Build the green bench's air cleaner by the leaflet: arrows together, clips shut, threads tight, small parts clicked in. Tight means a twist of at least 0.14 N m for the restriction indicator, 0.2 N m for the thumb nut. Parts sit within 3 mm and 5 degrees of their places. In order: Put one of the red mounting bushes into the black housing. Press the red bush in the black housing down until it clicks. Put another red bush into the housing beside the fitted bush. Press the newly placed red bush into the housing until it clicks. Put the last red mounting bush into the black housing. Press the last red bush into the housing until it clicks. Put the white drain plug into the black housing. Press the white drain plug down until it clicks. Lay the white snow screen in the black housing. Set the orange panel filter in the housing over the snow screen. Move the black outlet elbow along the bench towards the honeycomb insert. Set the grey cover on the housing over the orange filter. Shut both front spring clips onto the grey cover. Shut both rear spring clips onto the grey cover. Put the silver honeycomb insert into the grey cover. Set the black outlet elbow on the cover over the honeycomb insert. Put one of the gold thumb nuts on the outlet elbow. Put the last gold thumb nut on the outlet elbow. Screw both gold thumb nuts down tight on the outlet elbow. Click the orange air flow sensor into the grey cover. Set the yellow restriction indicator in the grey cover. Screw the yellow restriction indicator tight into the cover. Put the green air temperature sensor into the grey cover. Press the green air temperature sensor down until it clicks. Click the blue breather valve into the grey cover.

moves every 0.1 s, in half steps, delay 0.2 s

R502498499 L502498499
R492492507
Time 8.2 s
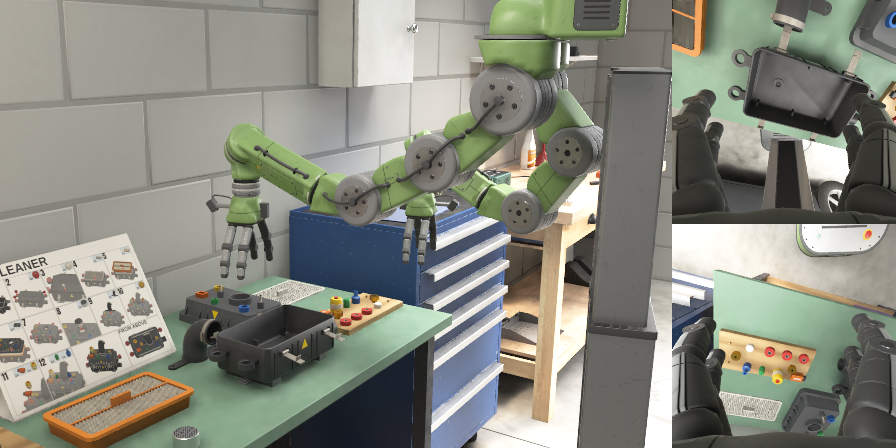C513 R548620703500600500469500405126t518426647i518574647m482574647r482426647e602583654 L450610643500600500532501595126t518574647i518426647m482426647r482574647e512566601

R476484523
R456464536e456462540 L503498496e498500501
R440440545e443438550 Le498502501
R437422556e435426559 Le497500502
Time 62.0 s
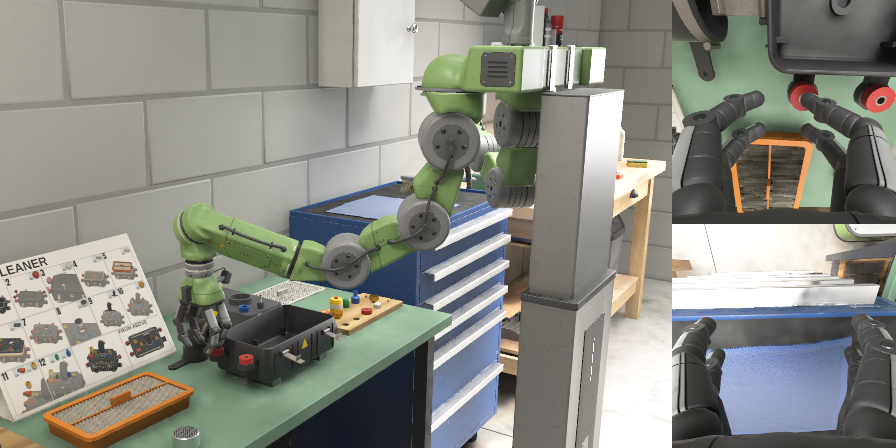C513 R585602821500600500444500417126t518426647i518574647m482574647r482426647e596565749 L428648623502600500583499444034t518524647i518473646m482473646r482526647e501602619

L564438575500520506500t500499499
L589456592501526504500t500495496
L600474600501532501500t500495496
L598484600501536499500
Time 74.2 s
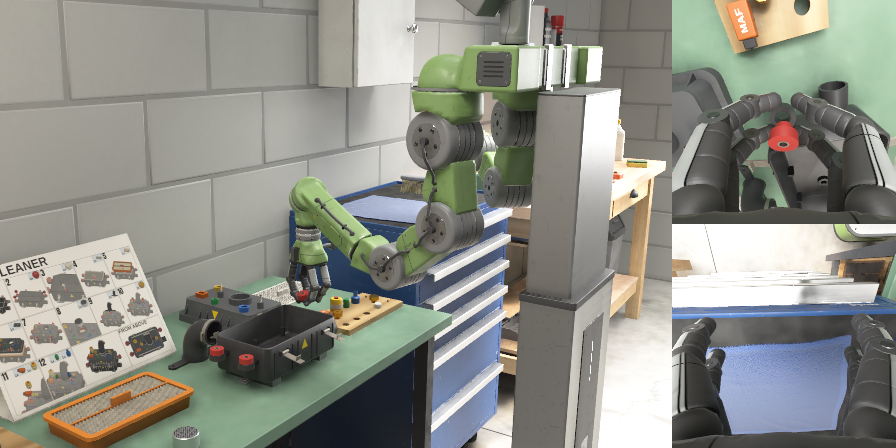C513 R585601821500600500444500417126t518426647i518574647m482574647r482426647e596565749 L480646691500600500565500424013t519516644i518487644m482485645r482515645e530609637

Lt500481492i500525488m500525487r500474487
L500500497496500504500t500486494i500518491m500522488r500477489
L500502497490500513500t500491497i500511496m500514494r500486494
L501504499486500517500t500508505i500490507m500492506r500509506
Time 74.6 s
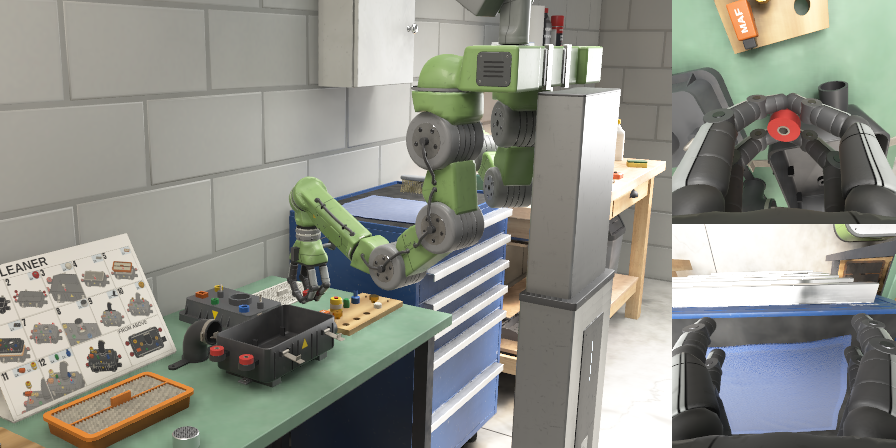C513 R585601821500600500444500417126t518426647i518574647m482574647r482426647e596565749 L480646691499600500565500424000t519507642i518497640m482495641r482505641e530609637

L501504499483500520500i500491506m500492505r500507505
L501504499483500520500t500497499i500504499m500506498r500494498
L500504497483500520500t500500501i500498501m500498501r500502501
L500506497487500516500t500496499i500506498m500506498r500495498
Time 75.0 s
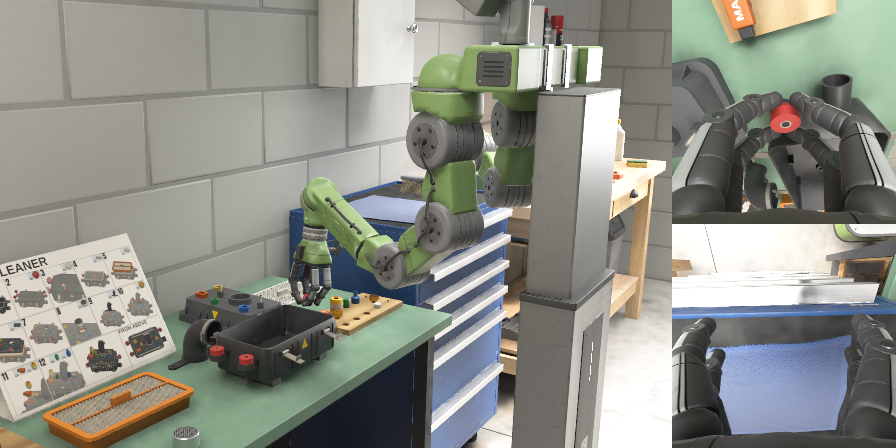C513 R585602821500600500444500417126t518426647i518574647m482574647r482426647e596565749 L480647690487599489565500424007t519513646i518490646m482489646r482511646e532609638

L500510497494500508500t500491496i500515493m500515493r500485493
L500514497t500483491i500525486m500525486r500475486
L500516497t500488494i500518490m500518490r500481490
L500516497500500500500t500493497i500510496m500511495r500488495
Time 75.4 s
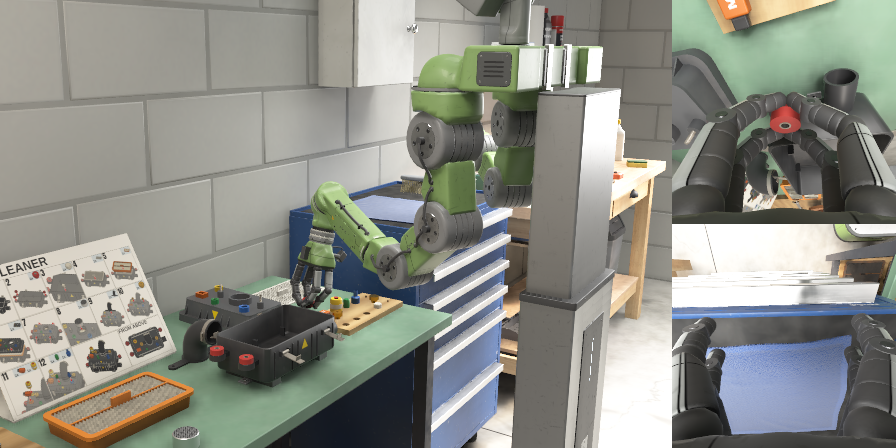C513 R585602821500600500444500417126t518426647i518574647m482574647r482426647e596565749 L479649690479596482565500424000t519508644i518496643m482495644r482506644e534610640

L501512499t500497499i500505498m500506497r500493497
L501508499t500498499i500504499m500505498r500494498
Lt500498500i500502500m500503499r500496499
Lt500499500i500499500m500502500r500498500
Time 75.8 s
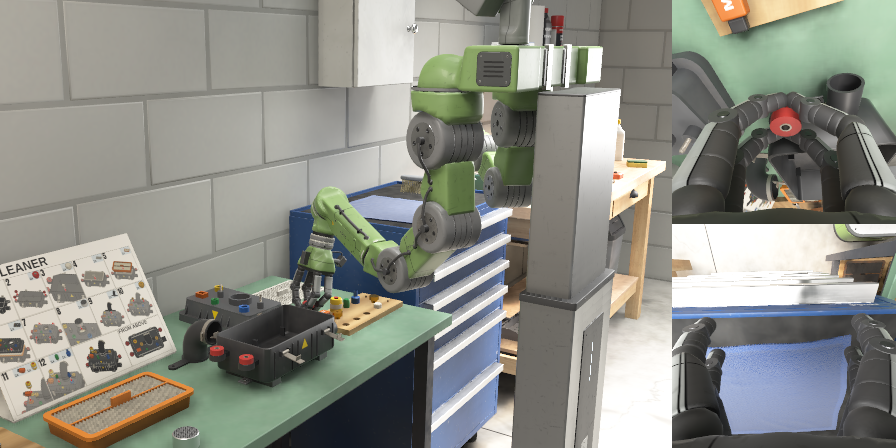C513 R585602821500600500444500417126t518426647i518574647m482574647r482426647e596565749 L479652690478596481565500424000t519508645i518496644m482494644r482506644e534612639

Lt499500500i500499500m500501500r500499500
Li500498500m500501500r500499500
L500492497i500499501m500499500r500500499
L500484497t500503501i500494502m500495501r500505501
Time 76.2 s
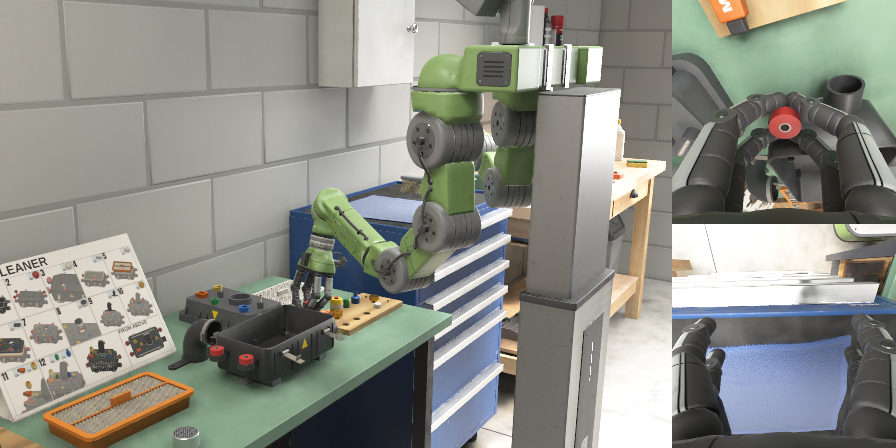C513 R585601821500600500444500417126t518426647i518574647m482574647r482426647e596565749 L479652690479596482565500424000t518509645i518494644m482493645r482507645e534612639

L501478499i500495502
L501476499m500497501
L501480499
L500490497t500500501
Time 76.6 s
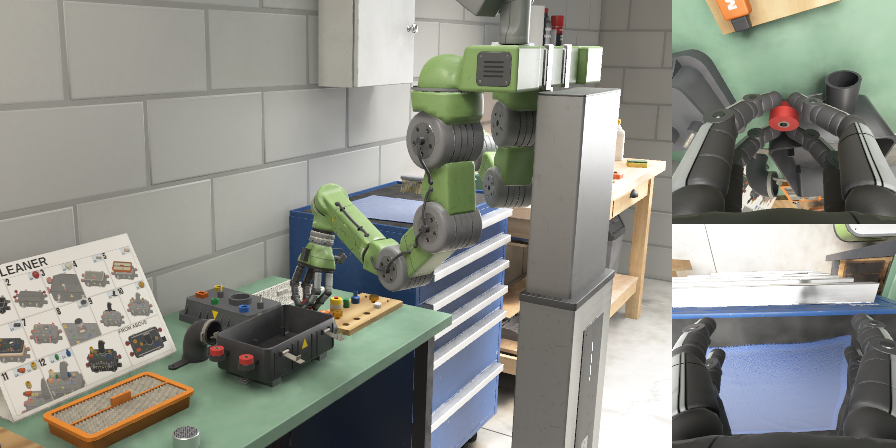C513 R585602821500600500444500417126t518426647i518574647m482574647r482426647e596565749 L479649690478596482565500424005t518511646i518490646m482489646r482511646e534611640

hold
hold
hold
hold
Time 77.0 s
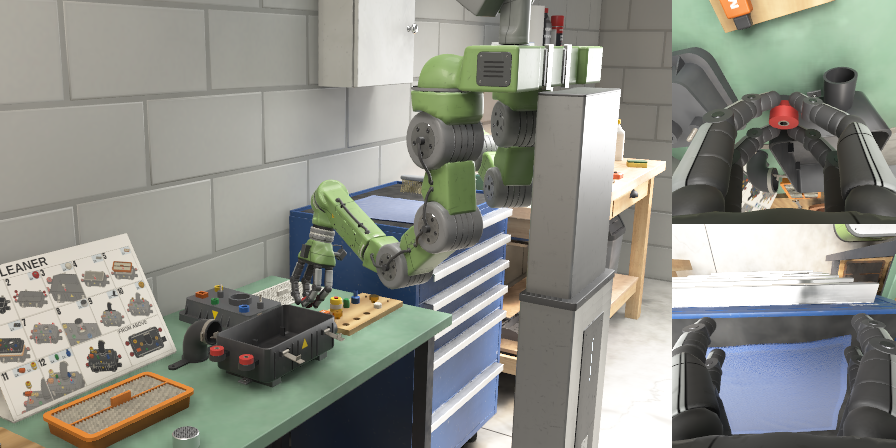C513 R585601821500600500444500417126t518426647i518574647m482574647r482426647e596565749 L479647690479596481565500424007t518512647i518489646m482489646r482512646e534610640

L501500499492500506500
L501504499482500513500
L503506497477500514500
L503508497479500513500
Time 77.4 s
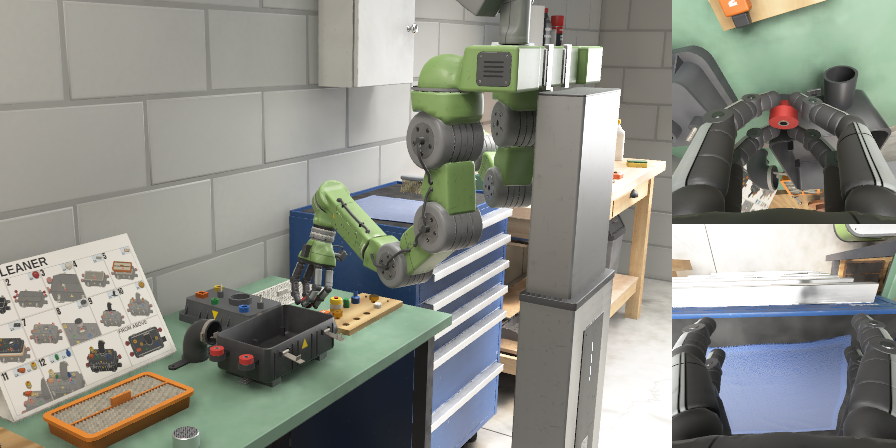C513 R584601821500600500444500417126t518426647i518574647m482574647r482426647e596565749 L479647690476594478565499424006t518512647i518489646m482489646r482512646e534609640

L501508499486500508500
L500510497
L501516496
L501518496
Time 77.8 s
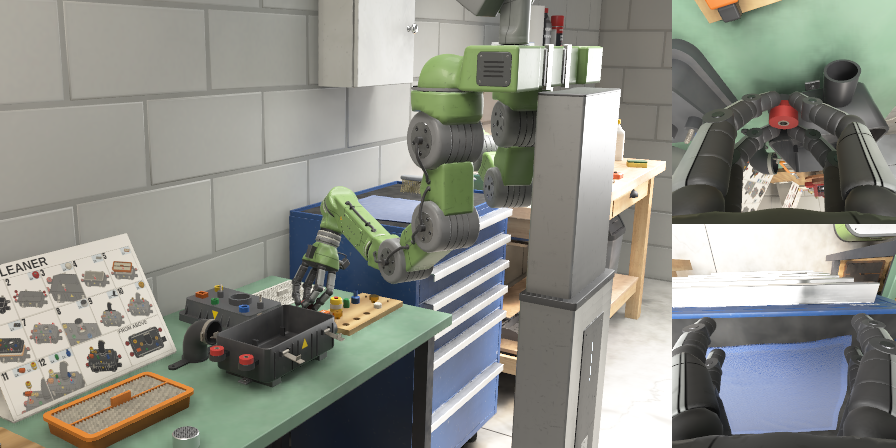C513 R585602821500600500444500417126t518426647i518574647m482574647r482426647e596565749 L479649690469589466566494425006t518512647i518489646m482489646r482512646e534608644

L500514497
L500508497
L501504499
hold
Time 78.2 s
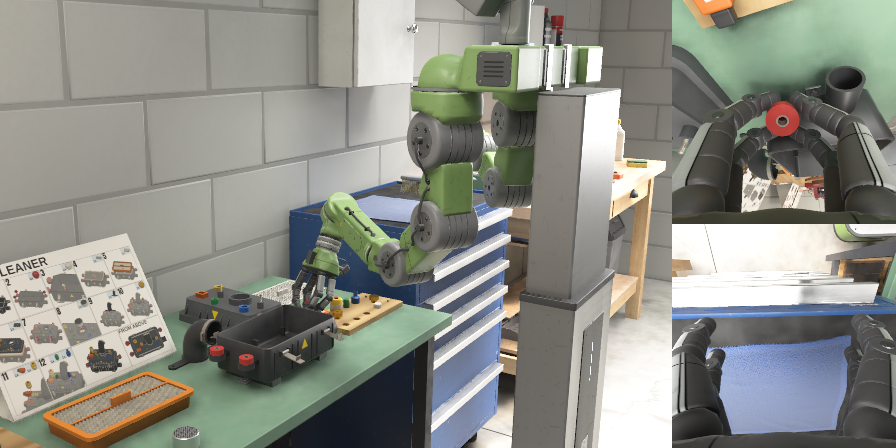C513 R584601821500600500444500417126t518426647i518574647m482574647r482426647e596565749 L479652690469589466566494425006t518512647i518489646m482489646r482512646e534610644

Lm500499501r500500501
hold
L501500499
L504492501m500498501
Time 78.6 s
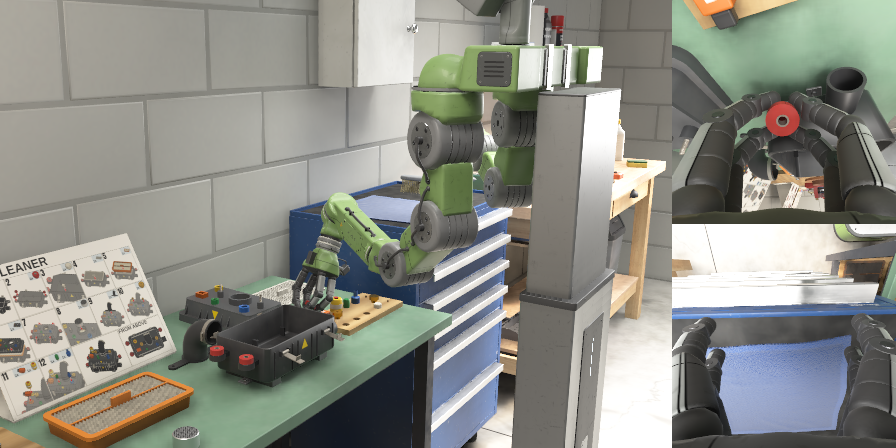C513 R585601821500600500444500417126t518426647i518574647m482574647r482426647e596565749 L479652690469589466566494425006t518512647i518489646m482489646r482511646e535610644

L507480507
L511474508m500499500
L516478507504500499500
L517484503507500496500m500501500
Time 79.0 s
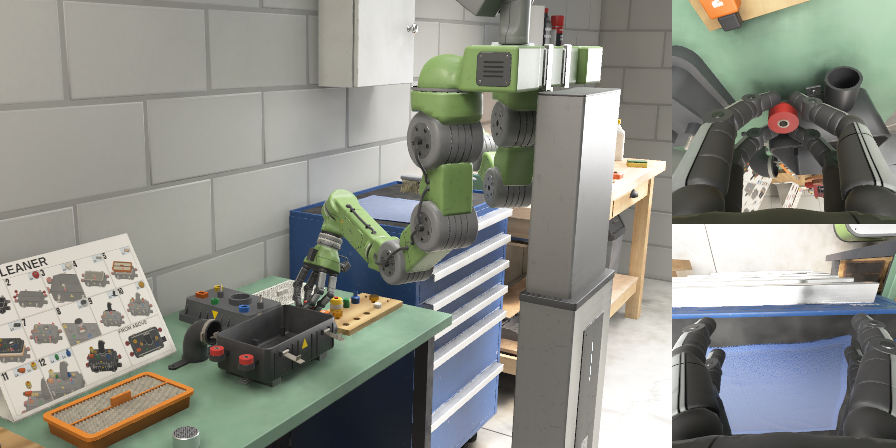C513 R584602821500600500444500417126t518426647i518574647m482574647r482426647e596565749 L480650691469589466566494425006t518512647i518489646m482488647r482512647e534609644

L517486500508500492500m500501500
L521490499513498487500
L525492497516498484500
L533494496521500482500
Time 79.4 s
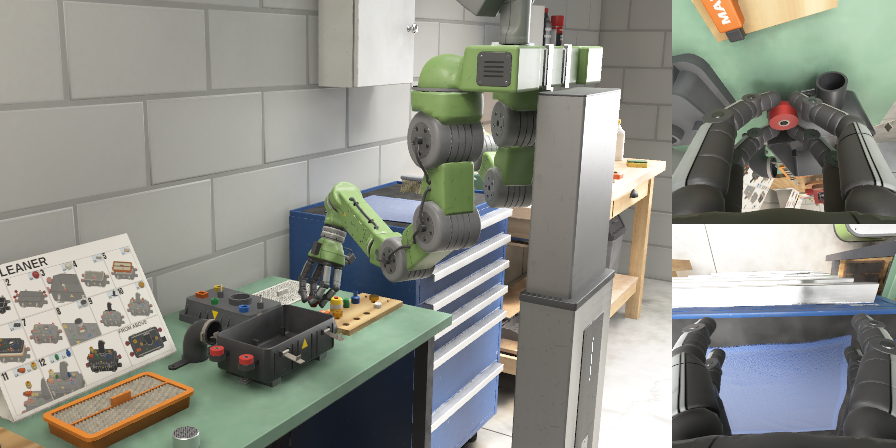C513 R585601821500600500444500417126t518426647i518574647m482574647r482426647e596565749 L484647693473592471565495424006t518512647i518489646m482488647r482512647e535607644

L538494496523500480500
L540494494523498477500
L538494493523498477500
L534498492520500480500
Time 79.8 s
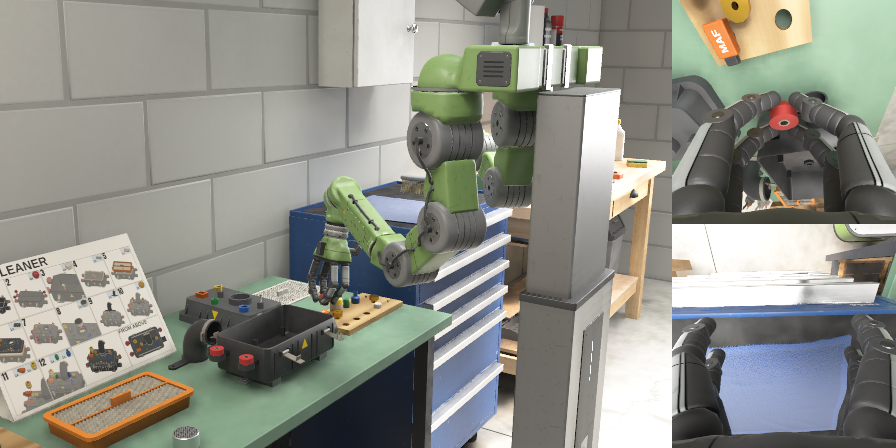C513 R584602821500600500444500417126t518426647i518574647m482574647r482426647e596565749 L491646693485598485566498425006t518512647i518489646m482488647r482512647e537608639

L530500490517500483500
L538506484511500489500
L548512477506500494500
L555522470503500497500
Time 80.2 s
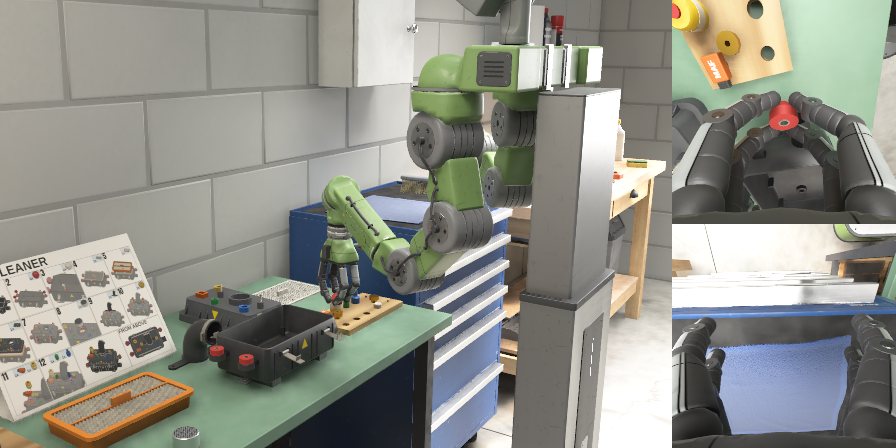C513 R585601821500600500444500417126t518426647i518574647m482574647r482426647e596565749 L499646692498600498566500425006t518512647i518489646m482488647r482512647e538610633

L554530466
L545536469
L535540473
L524544482
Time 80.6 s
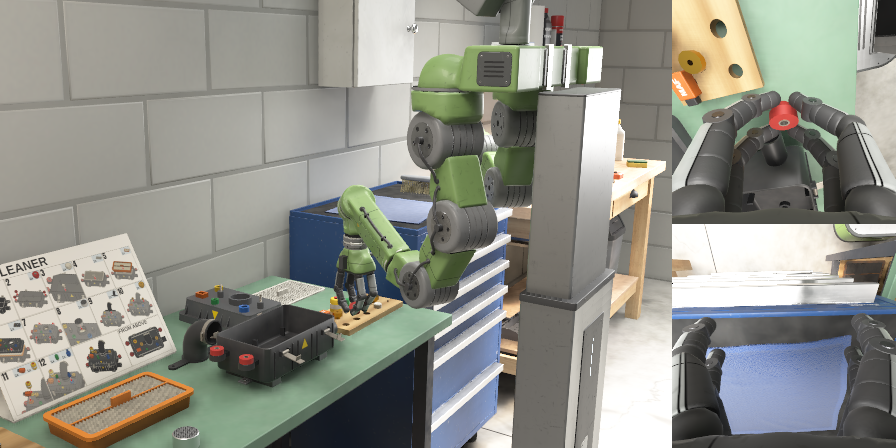C513 R585601821500600500444500417126t518426647i518574647m482574647r482426647e596565749 L510651686500600500566500425006t518512647i518489646m482488647r482512647e545615624

L516546487
L507546493
L504546496
L503538497
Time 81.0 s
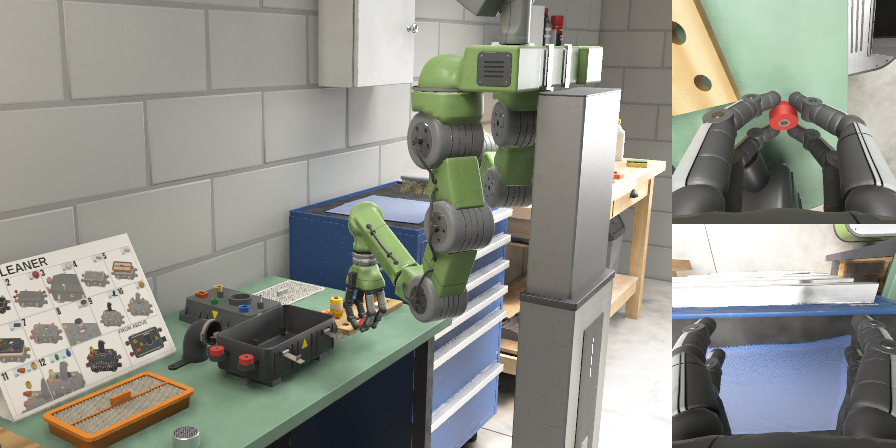C513 R584602821500600500444500417126t518426647i518574647m482574647r482426647e596565750 L514660683500600500566500425006t518512647i518489646m482488647r482512647e548620618

L500530497
L500516497
hold
hold
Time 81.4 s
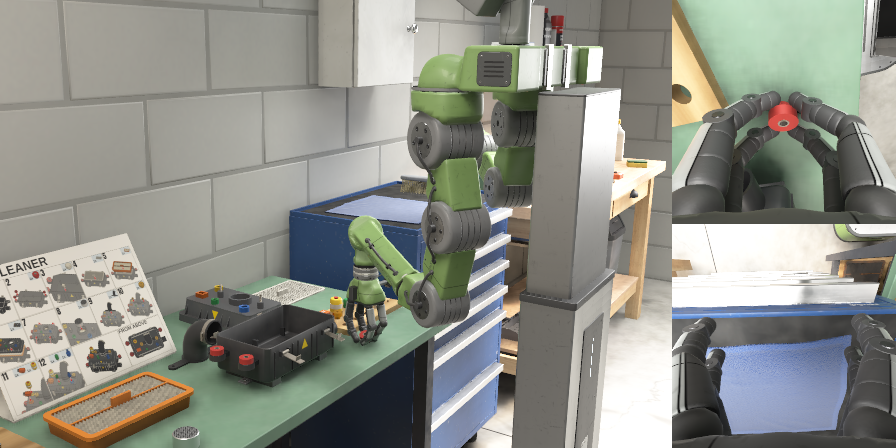C513 R585601821500600500444500417126t518426647i518574647m482574647r482426647e596565749 L514668683500600500566500425006t518512647i518489646m482489647r482512647e549622616

Lt500505500i500495500m500494500r500505500
Lt500511499i500489500m500486499r500513499
L500498497t500514500i500486500m500480499r500519499
Li500489500m500481499r500518499
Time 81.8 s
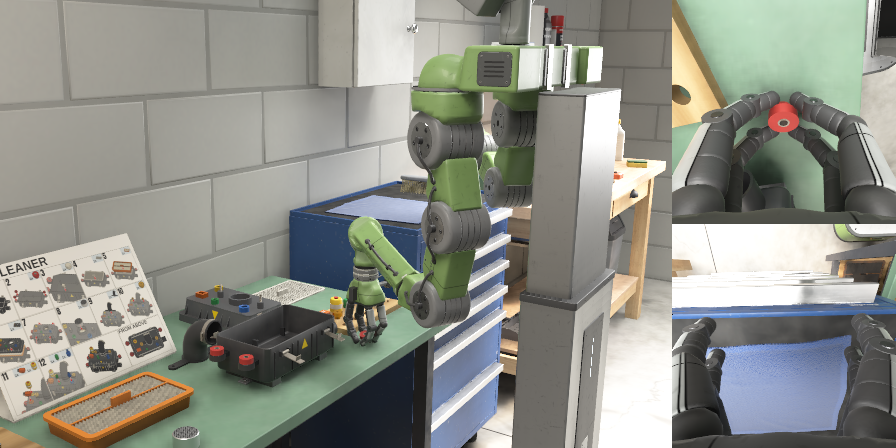C513 R585602821500600500444500417126t518426647i518574647m482574647r482426647e596565749 L514668683500600500566500425011t518514647i518487646m482487646r482513647e549622616

L500496497i500493500m500493500r500507500
L500496497i500497500m500501501r500499501
L501494499m500504501
L501494499
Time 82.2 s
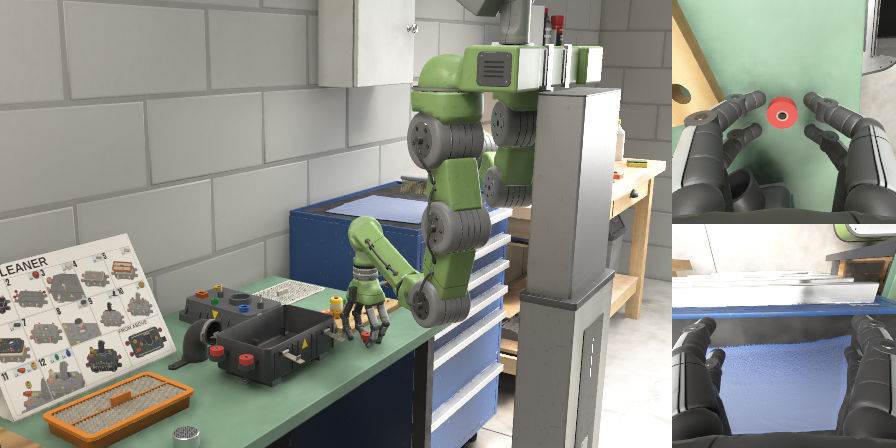C513 R585601821500600500444500417126t518426647i518574647m482574647r482426647e596565749 L514667683500600500566500425036t518526647i518474646m482469646r482530646e549622616

L500494497m500502500
L500494497
hold
hold
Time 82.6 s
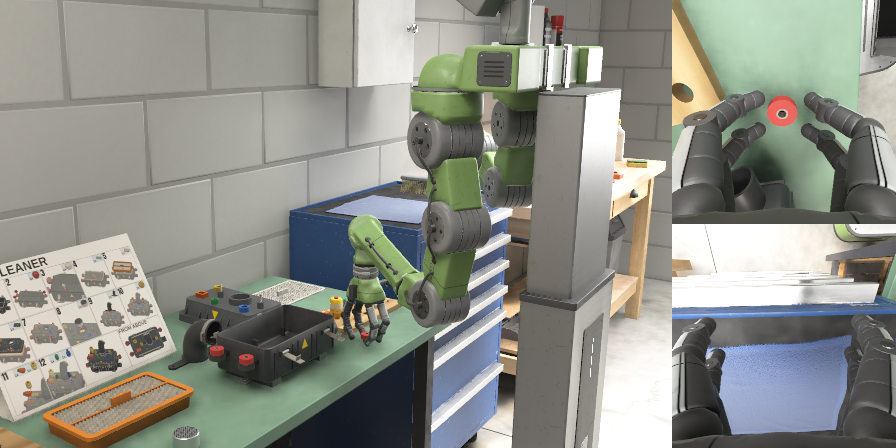C513 R585602821500600500444500417126t518426647i518574647m482574647r482426647e596565749 L514666683500600500566500425037t518527647i518474646m482473647r482527647e549622616

hold
L506498506
L511496511
L517496517
L518496516
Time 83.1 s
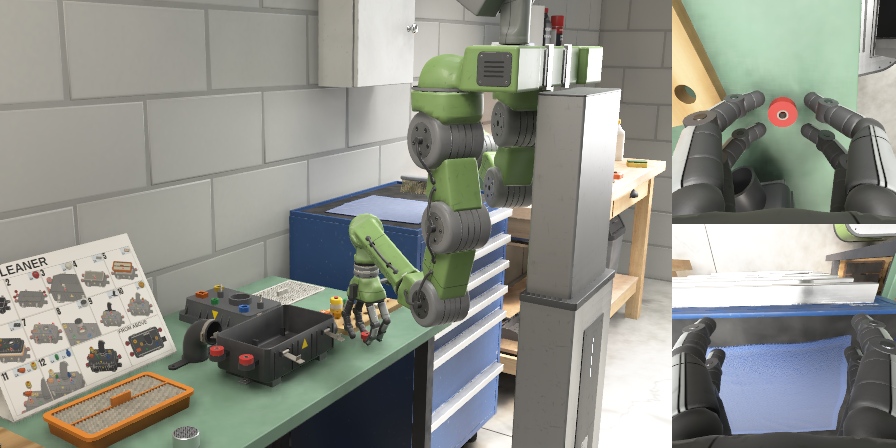C513 R585601821500600500444500417126t518426647i518574647m482574647r482426647e596565749 L515666684500600500566500425037t518527647i518474646m482473647r482527647e549622616

L517496511
L511496506500498500500
hold
L501498499500500500500
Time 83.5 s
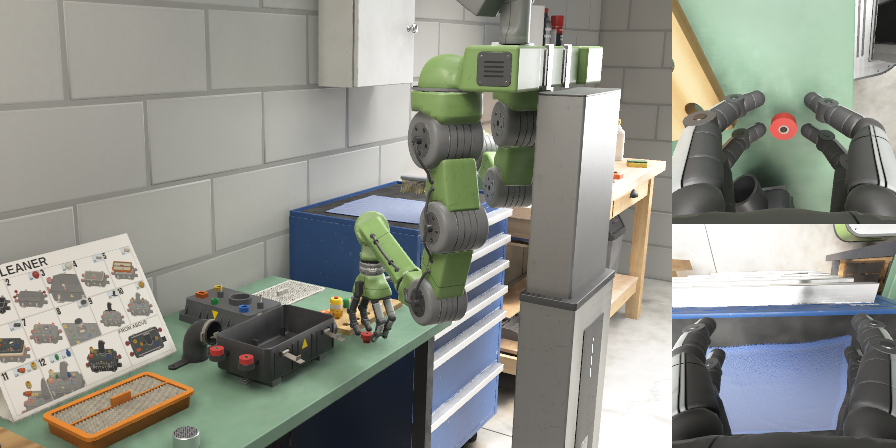C513 R585602821500600500444500417126t518426647i518574647m482574647r482426647e596565749 L518665687500600500566500425037t518527647i518474646m482473647r482527647e548622618

hold
L500500497
Lt500496500i500503500m500503500r500497500
Lt500491500i500508500m500508500r500491500
Lt500493500i500506500m500506500r500494500
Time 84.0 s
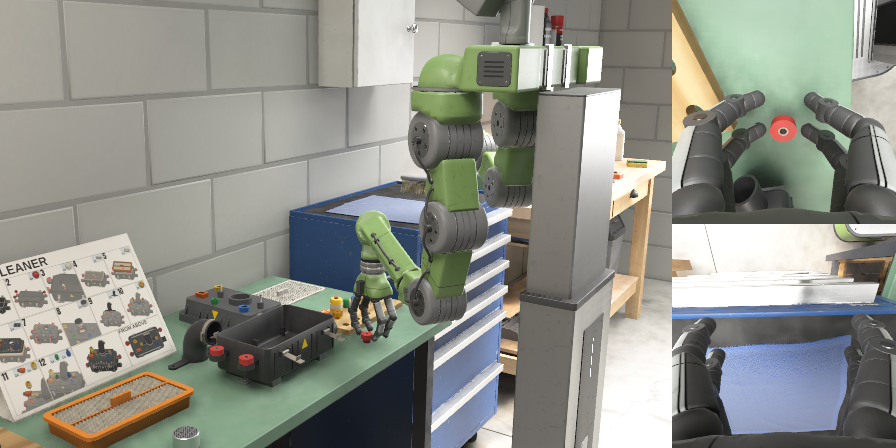C513 R584602821500600500444500417126t518426647i518574647m482574647r482426647e596565749 L519665687500600500566500425037t518526647i518474646m482473647r482527647e548622618

Lt500493497i500510497m500510497r500490497
Lt500497500i500502500m500502500r500498500
Lt500496500i500503500m500499500r500499500
Lt500498501i500502501r500501500
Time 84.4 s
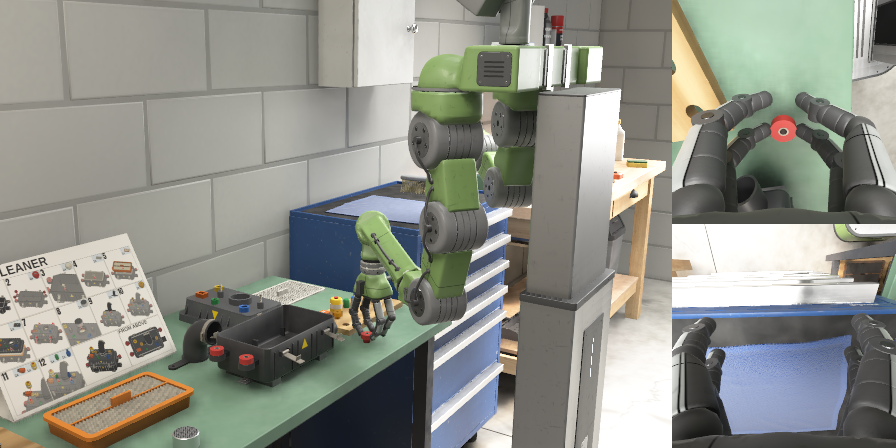C513 R585601821500600500444500417126t518426647i518574647m482574647r482426647e596565749 L519665687500600500566500425018t518517645i518483645m482480646r482520646e548622618

Lt501500500i500501501m500501500r500498500
Lt500493497i500511496m500514495r500486495
Lt500484493i500522490m500526490r500474489
Lt500480490i500528485m500532484r500468484
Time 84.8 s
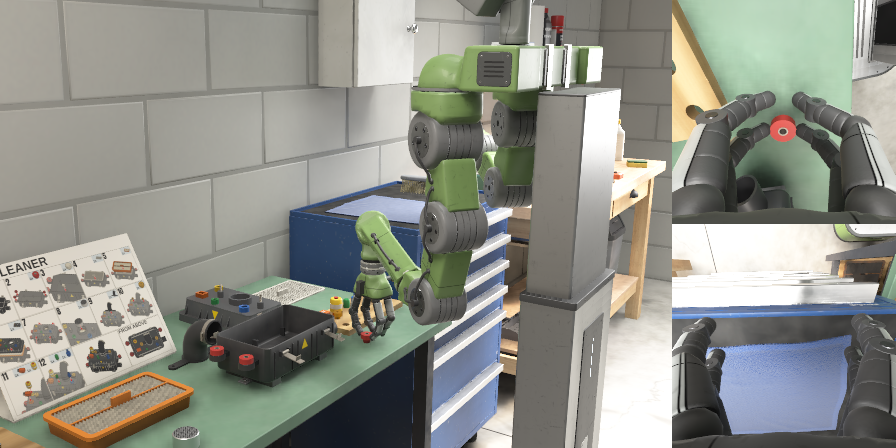C513 R585601821500600500444500417126t518426647i518574647m482574647r482426647e596565749 L519665687500600500566500425015t519515646i518484646m482479647r482520647e548622618

Lt500487493i500519489
Lt500494497i500509496m500523491r500477490
Lt500502500i500498500m500513495r500487495
Lt500508503i500489504m500503500r500496499
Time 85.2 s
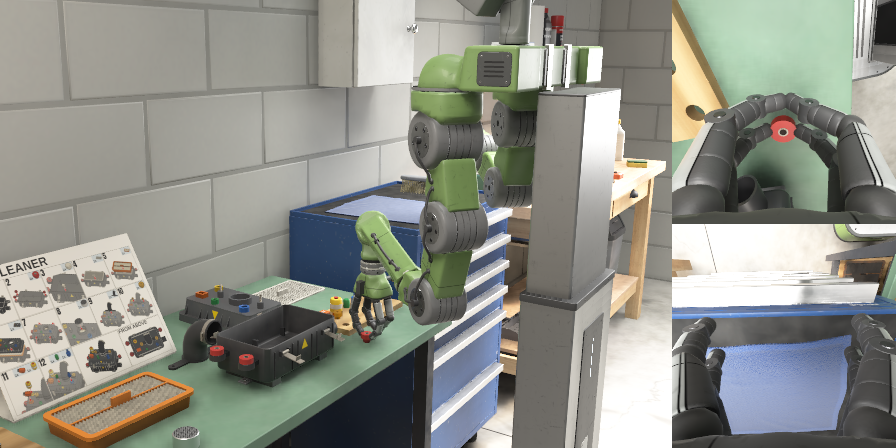C513 R585601821500600500444500417126t518426647i518574647m482574647r482426647e596565749 L519665687500600500566500425000t518506643i518496641m482481646r482518646e548622618

Lm500504499
Lt500502500i500497501m500509497r500491497
Lt500490495i500514493m500522491r500479491
L499496499t500482491i500525486m500532484r500468484
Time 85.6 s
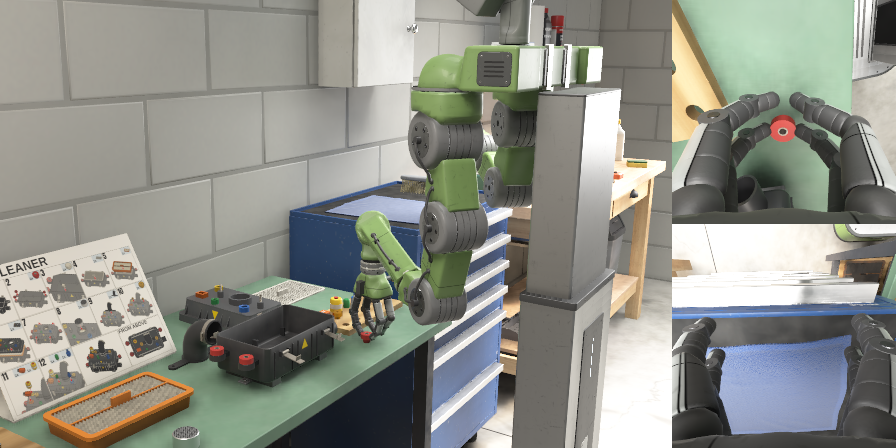C513 R585601821500600500444500417126t518426647i518574647m482574647r482426647e596565749 L519665687500600500566500425010t518513645i518487645m482480647r482519646e548622618

L499478499i500521489
L490458499t500492496i500512494m500527487r500472487
L465438501t500499499i500502499m500518493r500482493
L434430504t500506502i500493503m500508498r500492498
